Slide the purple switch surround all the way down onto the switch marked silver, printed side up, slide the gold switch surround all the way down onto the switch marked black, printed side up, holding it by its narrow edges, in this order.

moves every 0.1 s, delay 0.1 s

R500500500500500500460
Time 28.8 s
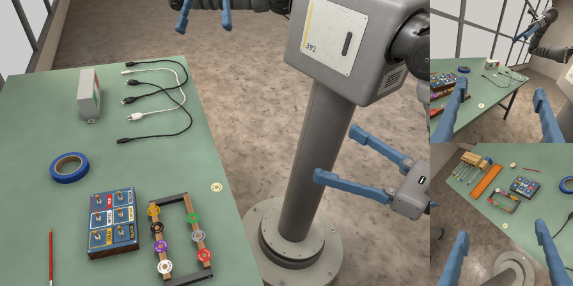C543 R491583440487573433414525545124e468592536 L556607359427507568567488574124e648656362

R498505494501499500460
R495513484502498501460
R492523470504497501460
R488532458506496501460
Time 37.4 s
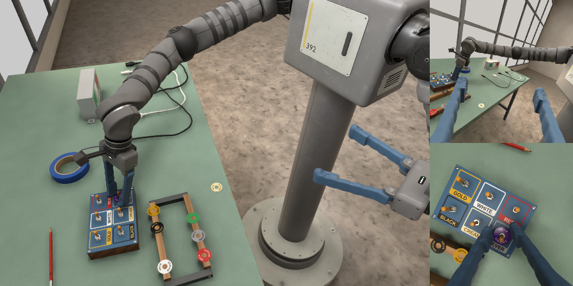C543 R432674379483597480423500564046e474606470 L556607359427507568567488574124e648656362

hold
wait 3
R501490499500498500500
R504480498499495500500
R511470495497489501500
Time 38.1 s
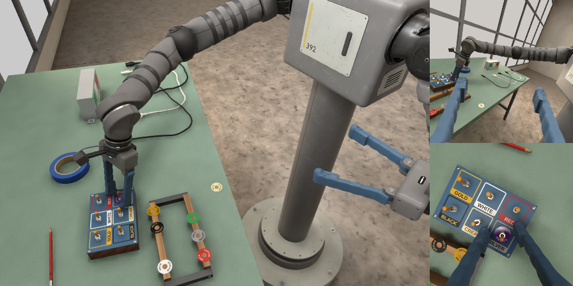C543 R433671379483596480422500563046e473605470 L556607359427507568567488574124e648656362

R521466492496484502500
R532472488495479502500
R540482486495477502500
R545495484494476502500
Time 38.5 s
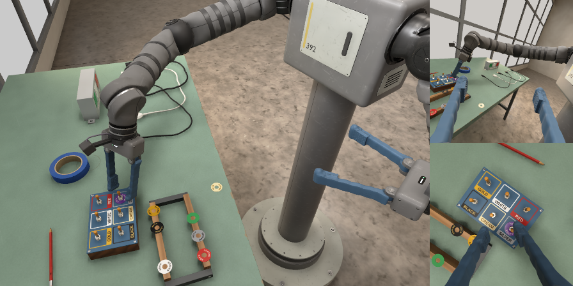C543 R441662376486595472411500546046e470603475 L556607359427507568567488574124e648656362

R545506484494477502500e502517509
R539514486495479502500
R531517489496483501500
R519515493497488501500
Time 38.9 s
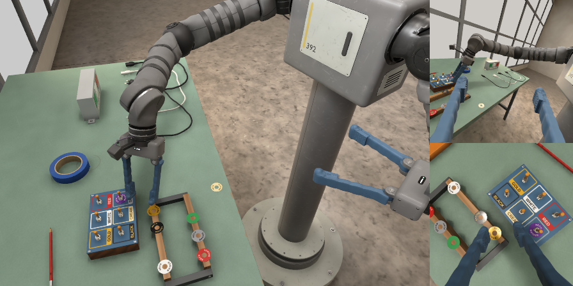C543 R455666371492593464402500522046e471608477 L556607359427507568567488574124e648656362

R511512496498492500500
hold
R502504500499498500500
hold
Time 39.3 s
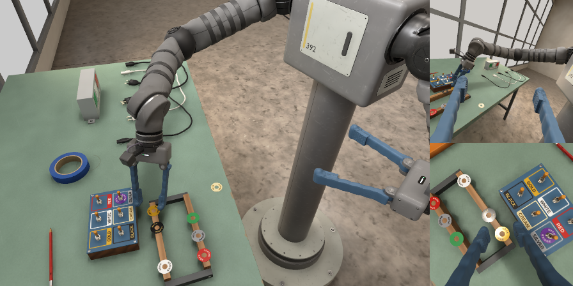C543 R457668370493592462401500517046e472610478 L556607359427507568567488574124e648656362

hold
hold
R501510500
R501520500
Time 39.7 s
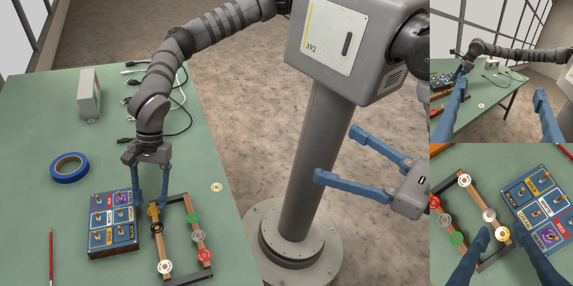C543 R457669370493592461401500517046e472610478 L556607359427507568567488574124e648656362

R501525500
R501522500
R500515500
R500510500
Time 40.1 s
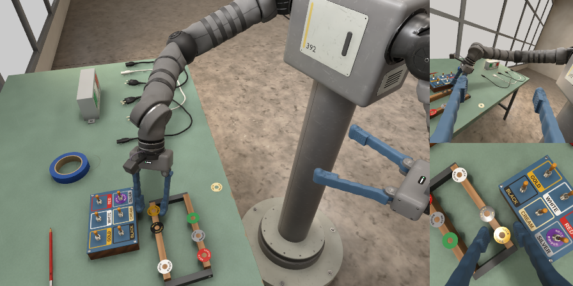C543 R457676370493592462401500517046e473614478 L556607359427507568567488574124e648656362

hold
hold
hold
R500500500500500500484
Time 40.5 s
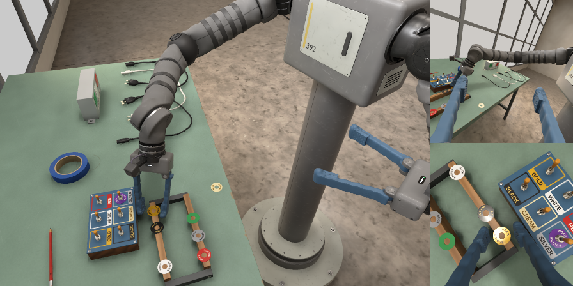C543 R457677370493592462401500517046e473615478 L556607359427507568567488574124e648656362

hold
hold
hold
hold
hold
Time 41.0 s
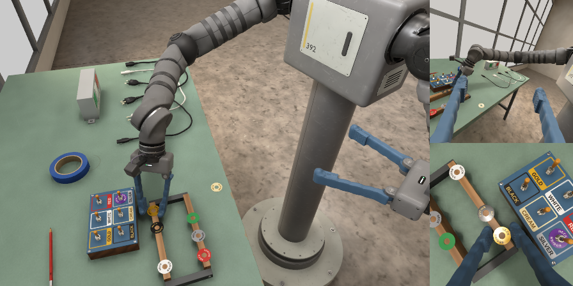C543 R457677370493592462401500517033e473615478 L556607359427507568567488574124e648656362

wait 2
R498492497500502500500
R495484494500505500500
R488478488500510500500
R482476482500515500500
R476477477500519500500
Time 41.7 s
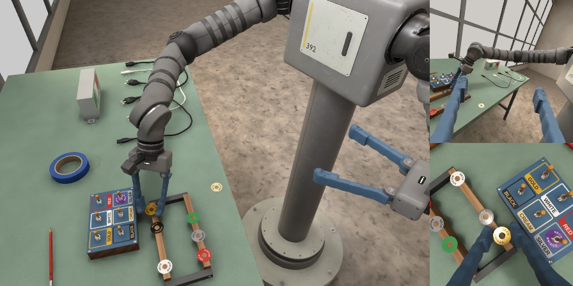C543 R455673368491592462403500523033e473611475 L556607359427507568567488574124e648656362

R474479474500521500500
R472483472500522501500
R471487472500521501500e517478457
R473490474500519501500
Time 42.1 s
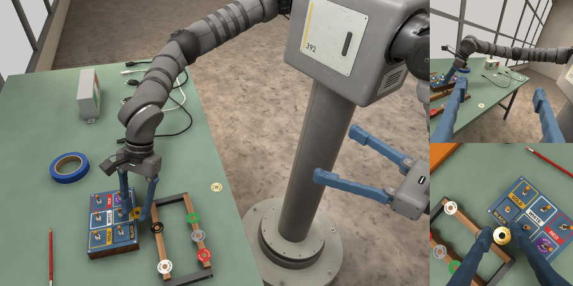C543 R446666360483592465410501544033e477605462 L556607359427507568567488574124e648656362

R477494478500516501500
R484498485500512501500
R490501491500508501500
R495502496
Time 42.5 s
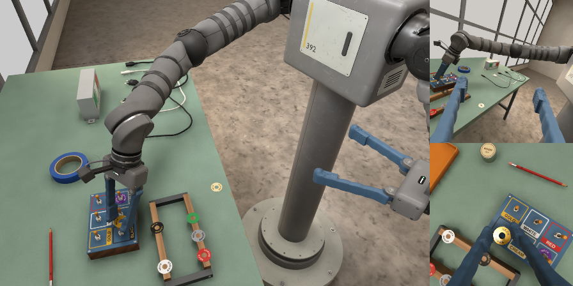C543 R440664353478592469419500559033e483601452 L556607359427507568567488574124e648656362

hold
hold
R500500499
hold
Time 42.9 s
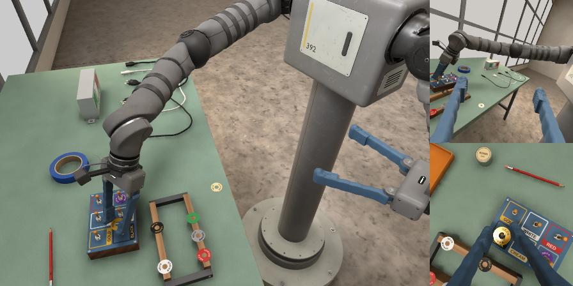C543 R439665353476592469421500561033e484601451 L556607359427507568567488574124e648656362

hold
R500507500
R500514500
R500520500
R500521499
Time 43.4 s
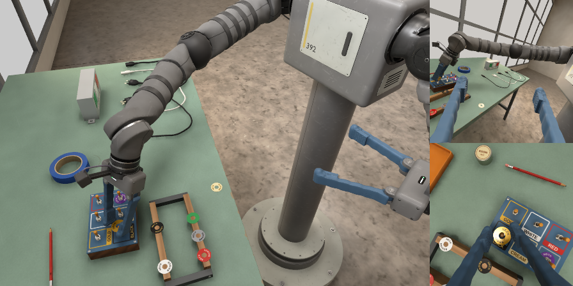C543 R439668353477592469421500561033e485602450 L556607359427507568567488574124e648656362

R500517500
R500513500
R500509500
R500505500
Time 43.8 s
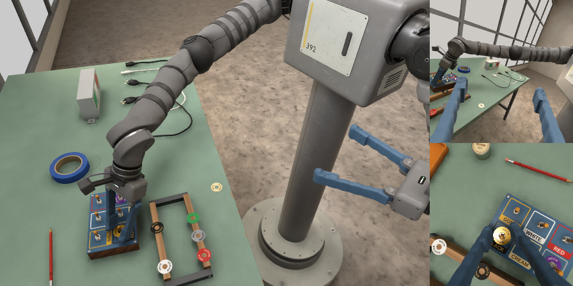C543 R439673353477592469421500561033e486604449 L556607359427507568567488574124e648656362

hold
hold
R500500500500500500513
hold
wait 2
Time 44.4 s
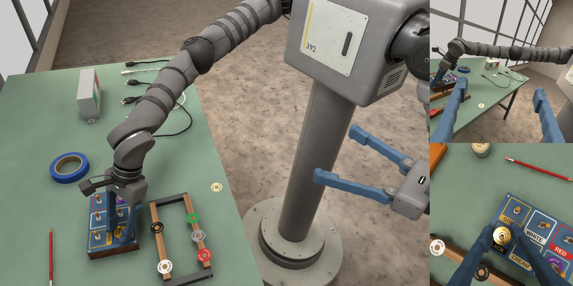C543 R439673353477592469421500561033e487605449 L556607359427507568567488574124e648656362

hold
hold
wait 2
R501488501
R502475502
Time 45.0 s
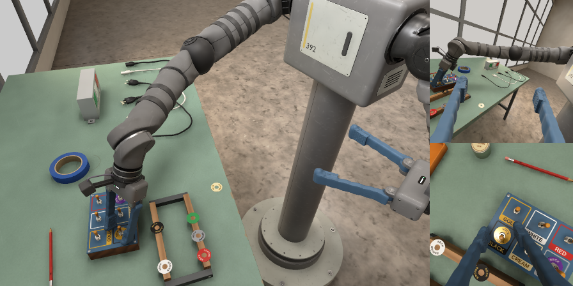C543 R439673353477592469421500561046e486604449 L556607359427507568567488574124e648656362

R505460507
R510451514500500500500
R516448522
R521450529
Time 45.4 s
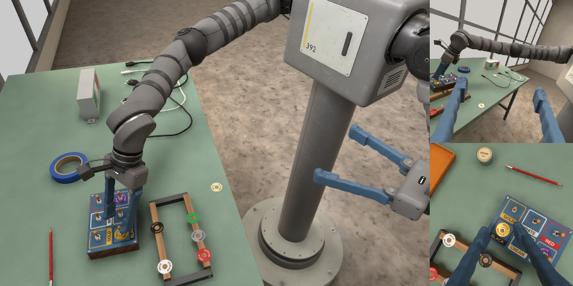C543 R442659356476592469421500561046e479599457 L556607359427507568567488574124e648656362

R521457529
R518466525
R512479516
R506489509
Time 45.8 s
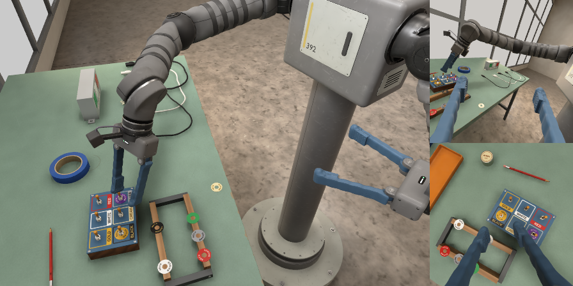C543 R447647364476592469421500561046e472594467 L556607359427507568567488574124e648656362

hold
hold
hold
hold
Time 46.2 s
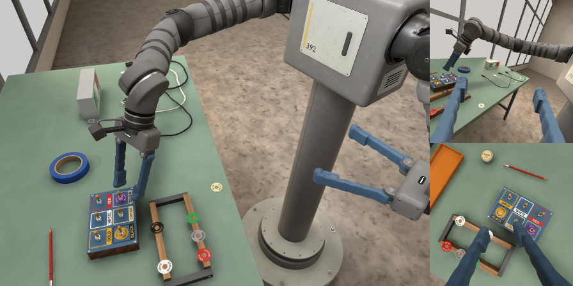C543 R448646365476592469421500561046e472593468 L556607359427507568567488574124e648656362

hold
hold
hold
hold
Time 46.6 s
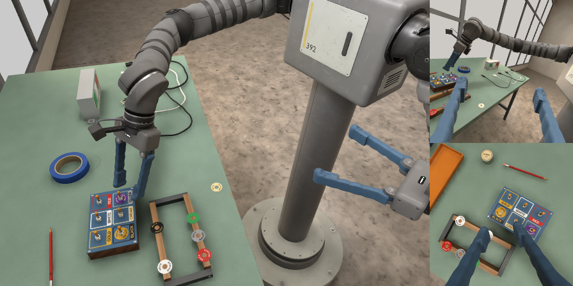C543 R448646365476592469421500561046e472593468 L556607359427507568567488574124e648656362

hold
hold
hold
hold
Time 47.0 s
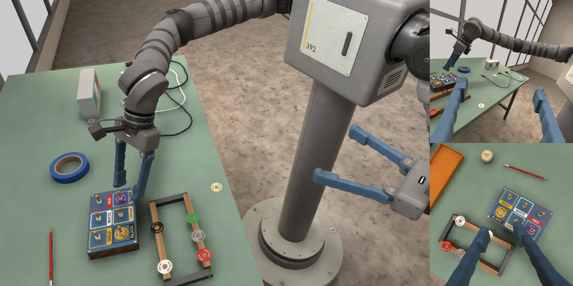C543 R448646365476592469421500561046e472593468 L556607359427507568567488574124e648656362

done
